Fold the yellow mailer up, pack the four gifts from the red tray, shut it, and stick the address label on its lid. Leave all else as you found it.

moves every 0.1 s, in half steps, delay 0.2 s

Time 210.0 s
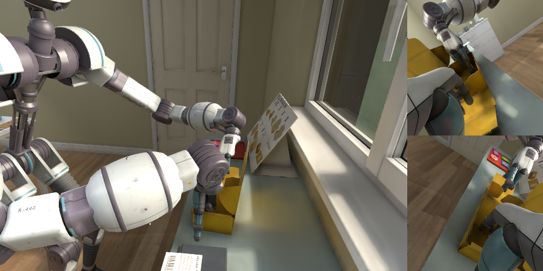C523 R503631390496598480522520595086t522486652i522632652m509554593e404584327 L519636458496598480518521596038t523482642i523402643m508445593e446602564

Rm500499498 L499458476
L496444463t500499500
Ri502510495 L493442455
L492446447e526484478
L491452441t500498500
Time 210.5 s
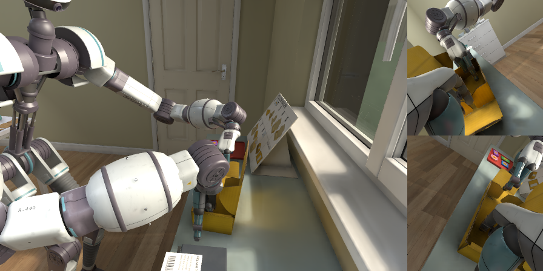C523 R503631390496598481522520595086t522486652i522632652m508554593e404584327 L518627453496598480518521596038t523482642i523402643m508445593e449600562

L491462436
L489472431
L491482436
L492492447
L497500466
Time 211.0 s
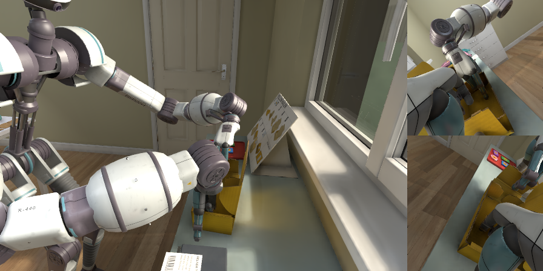C523 R503631390496598481522520595086t522486652i522632652m508554593e404584327 L515615438496598480518520596037t523481642i523402643m508445593e456598554

L501502486
Ri502510495
hold
Ri502511495
hold
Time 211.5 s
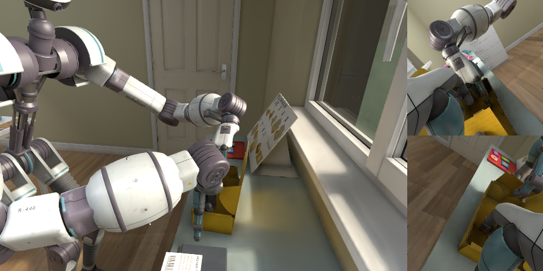C523 R503631390496598481522520595086t522486652i522632652m508554593e404584327 L514614431496598480518520596037t523481642i523402643m508445593e458598549

hold
L504506498
Lt500499499
hold
L503506500
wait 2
L509500523t500501500
L515496548t500501501
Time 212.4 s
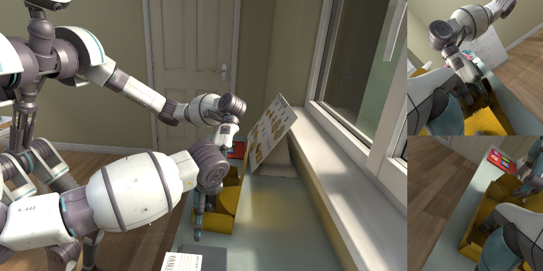C523 R503631390496598481522520595086t522486652i522632652m508554593e404584327 L513614431496598480518520596036t522480641i523402643m508445593e457598549

Ri502511495 L520492563
L519492565
L519496568
L520500573
L522504577
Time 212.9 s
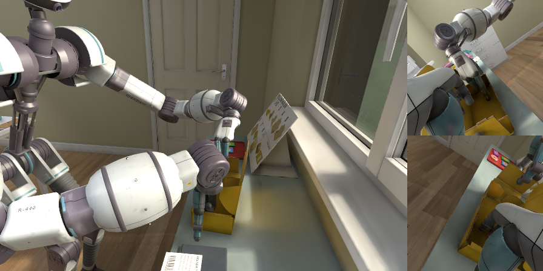C523 R503631390496598481522520595086t522486652i522632652m508555593e404584327 L516612443497598480518521596037t522482642i523402643m508445593e456597556

L522500577t500502503i500499503
Ri502511494 L519498578507500501500t499505508i499495509
Rm500498498 L514494577513500500500t499505510i499499509e495468547
L513490575515500497500t499503507
L513494573513500497500t502500503i500498503
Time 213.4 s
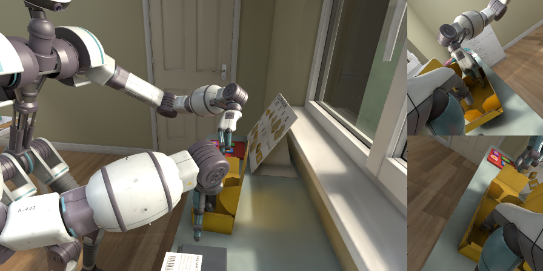C523 R503631390496598481522520595086t522486652i522632652m508555593e404584327 L520611463497598482518518597043t522485648i522398650m508445593e452594568

L513520557496500502500t503499501
L511550537479500506500t502501501
L507574514470500509500t498502500
L504572493468500507500
L497548466479500503500
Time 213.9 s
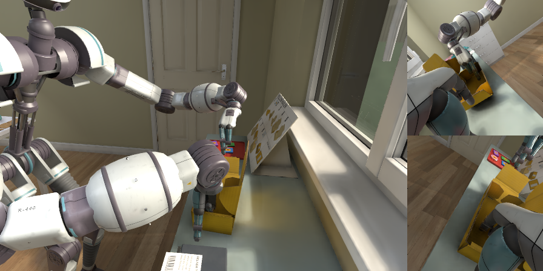C523 R503631390496598481522520595086t522486652i521632652m508554593e404584327 L522615478496598478517522596046t524487653i521396654m508445593e447591577

Ri502512494 L492514444
Ri502512494 L489492426503500500500
L487488422508500499500
L487488422514500499500e532490467
L489490429517500498500
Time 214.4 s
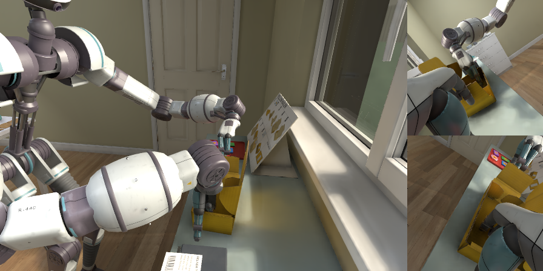C523 R503631390496598480522520595086t522486652i521632652m508554593e404584327 L519621465494594468517533593047t521488653i521396654m508445593e444600572

L494494454513500497500
hold
hold
hold
hold
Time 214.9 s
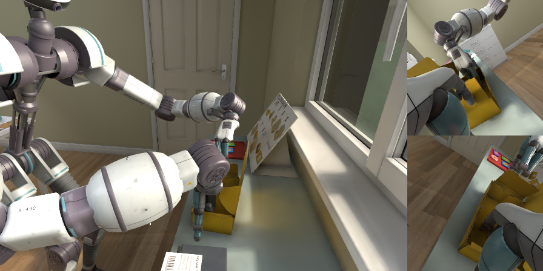C523 R503631390496598480522520595086t522486652i521632652m508554593e404584327 L517618454496597477517523596047t521488653i522397654m508445593e450597565

Ri503512494 L499506476506500499500i499499499
L495508459514500499500
Rm501498498 L494514454517500498500
L496520461515500497500i500495500
L495524468518500497500
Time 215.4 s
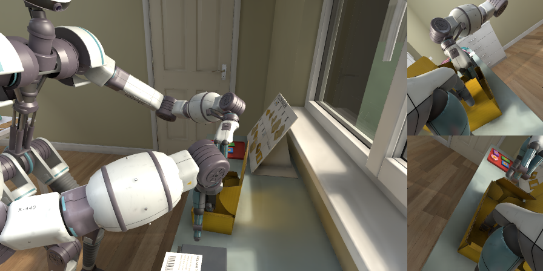C523 R503631390496598480522520595086t522486652i521632652m508554593e404584327 L516619450497598482517518597045t521488653i521401653m508445593e452597563

L497522469527500496500i500493501
L496520463534500494500i500496501
L494522456538500495500
L495524462539500493500i501500500
L501524477539500493500i501501500
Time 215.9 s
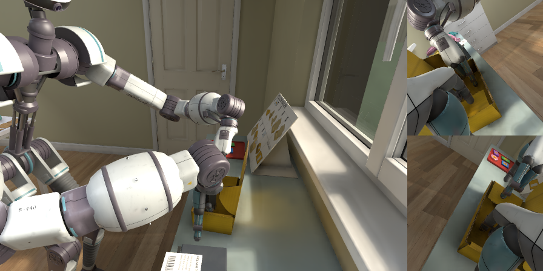C523 R503631390496598480522520595086t522486652i522632652m509554593e404584327 L514623442500600503518497598049t521488653i521393654m508445593e458594554

Rm500498499 L504522493540500492500i501502500
L504520501539500493500
Rm499498498 L505516507539500493500i500502500
L506514508539500493500
L508508509536500494500
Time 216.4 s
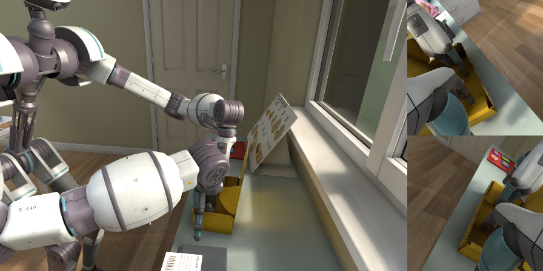C523 R503631390496598480522520595086t522486652i522632652m509554593e404584327 L514627441506593536516463592048t521488653i522395654m508445593e467588541

L507506511531500494500i500501500
L505504507518500497500
L505504504508500499500i500502500
hold
Rm501498498 Li500504501
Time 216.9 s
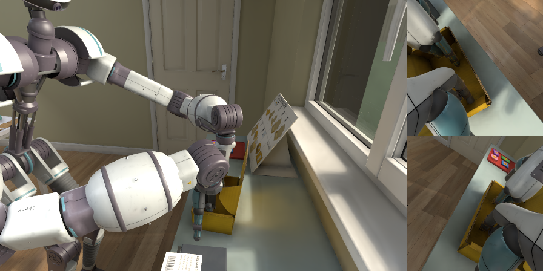C523 R503631390496598480522520595086t522486652i521632652m508554593e404584327 L514627443510581557514442580048t521488653i521394654m508445593e472583533

Li500505501
L506508505i500506501
L507508511499500502500
L509506515i500506500
L509504518i500507500
L509502518503500500500i501508500
L509500518i501510500
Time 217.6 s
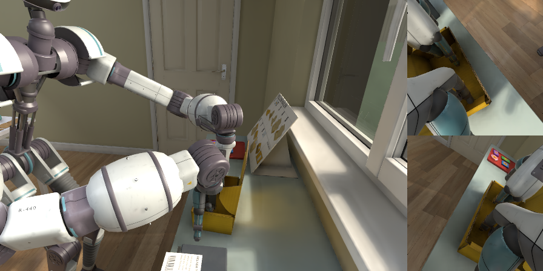C523 R503631390496598480522520595086t522486652i522632652m509554593e404584327 L515627444510582557515443581049t521488653i521393654m508445593e472583533

L509500515i501511500
L507500511503500500500i501513500
L506502508i501514500
Li501515499
Lm500501500
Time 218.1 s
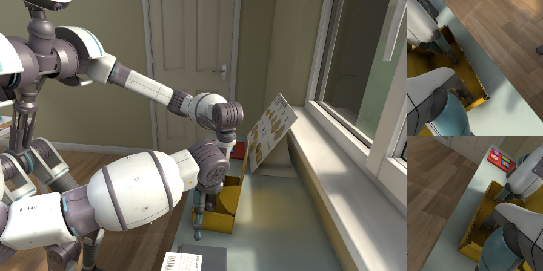C523 R503631390496598480522520595087t522486652i521633651m509555593e404584327 L515626446510581557515442580050t521488653i521391654m508445593e472582535

Ri503510495 Li501514499
Rm500497498 Li502513500
L506506508499498502500
Ri503510495 L508512509490498502500
Ri503510495 L507522511478500505500
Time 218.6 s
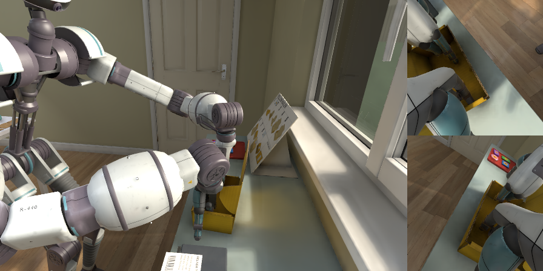C523 R503631390496598480522520595087t522486652i521633651m509555593e404584327 L515626446511581558515441580047t521488653i521396654m508446593e472582535

Ri503509495m500497498 L505530512468500507500
L507536514464500509500m500499502e467530559
Ri503509496 L507540514464498509500i500504500m500499504
L505540512464498509500i500501500m500499505
L505540507472498508500i499495500m500500507
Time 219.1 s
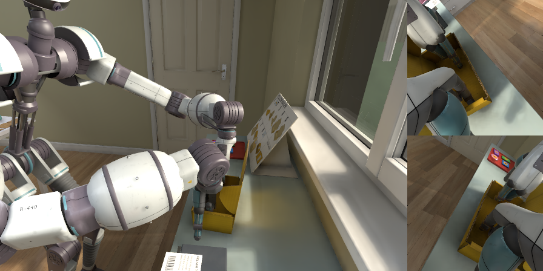C523 R503631390496598480522521595087t522486652i521633651m508555593e404584327 L515629445508591540517459590043t521488653i522404654m509446589e468586543

Ri503508496 L505538504485498506500i499491500m500500508
Ri503508496m500497498 L505536504i499492500
hold
Ri503508496 Li500498500m499500510
Ri503508496
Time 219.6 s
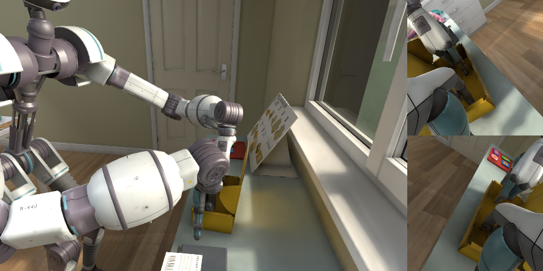C523 R503631390496598480522521595087t522486652i521633651m508554593e404584327 L515630444506598520517479596045t521488653i521398654m509446587e462591550

Ri503508496 Lm499499510
Ri503507497m501496498 Lm500498511
Lm500498511
L506528508m500498512
Rm501497497 L511512512509500505500m499497512
L513490513506500505500m499497512
Rm500498497 L514464511496498505500m499496510
Ri504508497 L511444512484498507500
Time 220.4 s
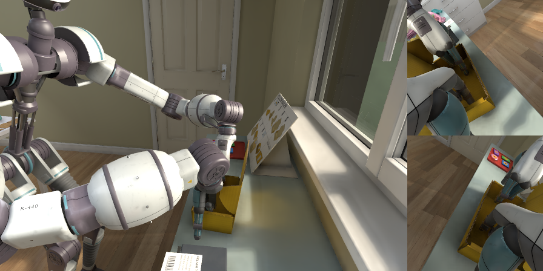C523 R503631391496598480522521595086t522486652i521632652m509554593e405584327 L515629445506597522518477596046t521488653i521397654m508447594e463591550

L507432514475500508500m500501499
L508446525475494511500t501498497i500503494m501502492
L510468535480482515500t501494490i501507488
L515486541482472519500t502490483i502509484m500500494
Ri504507497 L517496540483468520500t502491484i503509487m500500498
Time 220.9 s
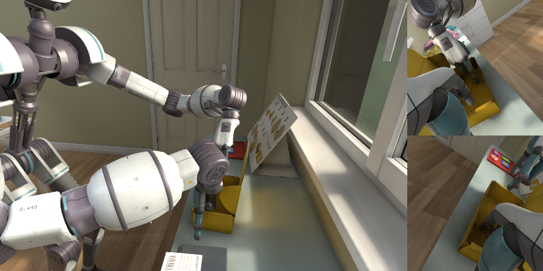C523 R503631391496598480522520595086t522486652i522632652m509554593e404584327 L516615449499600506515494599044t522487651i522399651m508446597e462589555

L522500536485468521500i502503493
L524506530486470520500t501495496i501503497
Rm500498498 L528510529486470520500t500497498i500501499
Ri503507497 L532512527486468520500t500494498i500505498m500500497
L535510524483468520500t500501500i500502500m500500499e479510522
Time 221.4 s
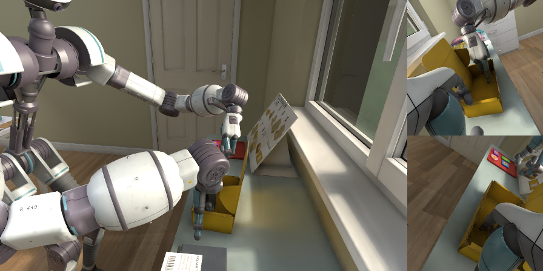C523 R503631391496598480522520595086t522486652i522632652m509554593e404584327 L520613458483598491488507599027t524475634i525409635m508446593e455591565

L536510519485468519500t500499500
L538512513486470520500t500501501m500500502
Rm500499498 L539510506486470520500m500500501
L540510499485468519500
L538510492485468519500
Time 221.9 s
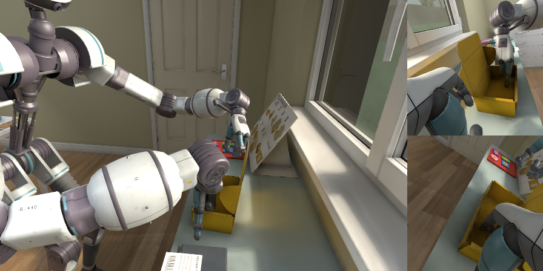C523 R503631391496598480522520595086t522486652i522632652m508554593e404584327 L528615462471592472460515590023t524472633i525412635m508446593e450594569

L539510488485468519500
L541508482485470519500
L541510482486468520500
Ri503506497 L539510481486468520500
Ri503506497m501498499 L541508479485468519500
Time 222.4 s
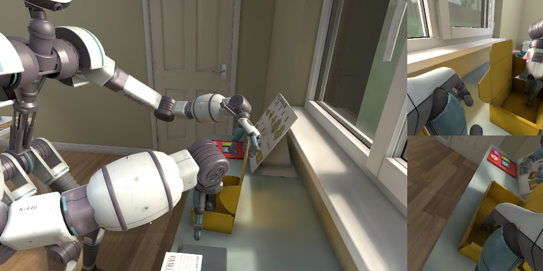C523 R503631390496598480523520595087t522486652i522633651m508555592e404584327 L537615459467581452434517573024t524473634i525412635m508446593e448599567

Ri503506497 L545506477485468519500
Ri503506497m500497499 L543506476486468517500
Ri503506497 L537508471488468518500
Ri503506497 L526508465486468520500
L516506459485468519500
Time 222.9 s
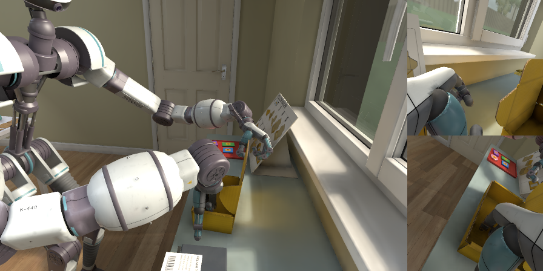C523 R503631390496598480522520595086t522486652i522632652m509554593e404584327 L547615453470568433414512550024t524473634i525412635m508446593e447603562

L507506451485468519500
L502504444488468518500e486522486
L501502454490476515500
L502502473494488508500
Rm500499499 Lt503500500
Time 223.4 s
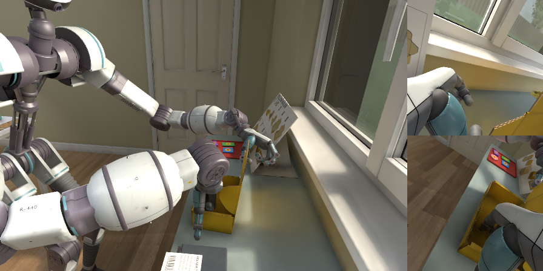C523 R503631390496598480523520595086t522486652i521632652m508553593e404584327 L550615442480555419403501524024t522473633i525412635m508446593e444608558

Ri505507497 Lt504500500
Ri506507497 L501504493501498498500
Rm500500499 Lt505500500
Rm501500500
Ri507507497 L495500491t505501500
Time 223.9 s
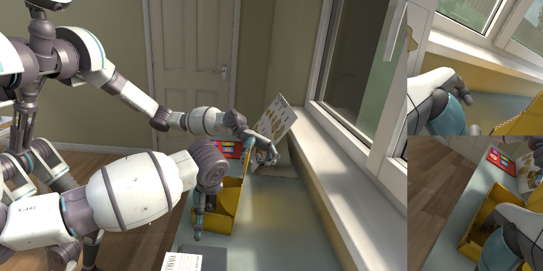C523 R503631390496598480524520595086t522486652i520632651m508553592e404584326 L550615441481553417402500522023t522472633i525412635m508446593e443610557

L478494489
Rm499500500 L464492491t505501501
Rm499500501 L454492496t505501501
Ri507506497 L453498500
L454500496
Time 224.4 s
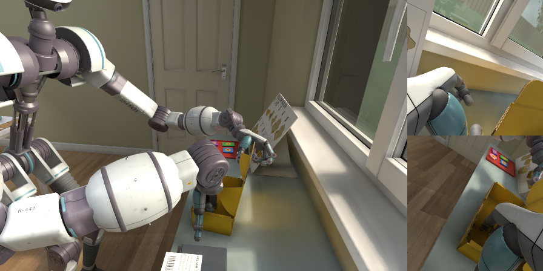C523 R503631390496598480524520595086t522486652i521633651m509554592e403584326 L545613440482553417402500521023t525472633i525412635m508446593e441610559

Rm500500501 L456502484
Ri508506498 L460502470t500501500
L468504460t499501500
Ri507505498 L480504455
Ri507505498 L493504455t498498500i500502500
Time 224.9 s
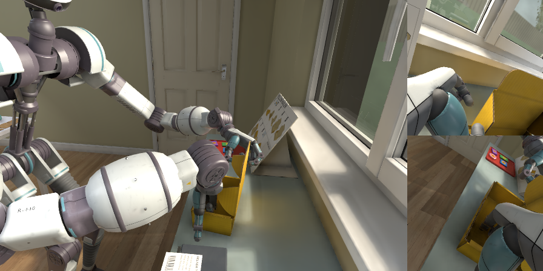C523 R503631390496598480524520595087t522486652i521633651m508555593e403584326 L533612437482553417402500521023t527472633i525412635m508446593e435613562

Ri507505498 L503504461t498498500m500500499
Ri507505498m500499500 L505504468t499496499i501504499m500500498
Ri507505498 L508504481i501504499m500500497
Ri507504498 L509504486t500496499i501504499m500500496
L509504492m500500496
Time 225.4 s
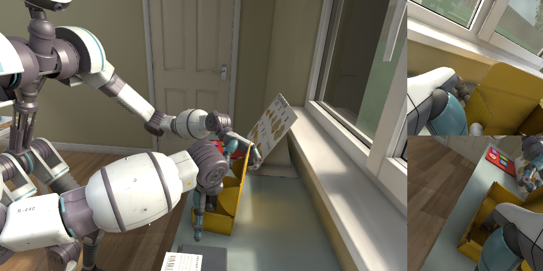C523 R503631390496598480524520595087t522486652i521633651m508555593e403584326 L532612428482553417402500521020t525470632i525414634m508446591e437616556

L511506493t500496500i500503500m500500496
L509506495i500503500m500500496
L509504495i500502500
Lt500498500
Lt500498500i500501500
